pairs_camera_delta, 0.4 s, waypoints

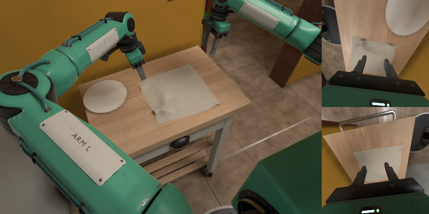R 195 -246 880, -10 67 74, 40 71 -58, 55. L -79 -136 818, 22 54 81, -41 -70 58, 53. Camera 1620, -6 -62 -79

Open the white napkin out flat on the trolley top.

R: position x=-1 y=+1 z=+3 | L: position x=+5 y=+7 z=+1 grip=-3
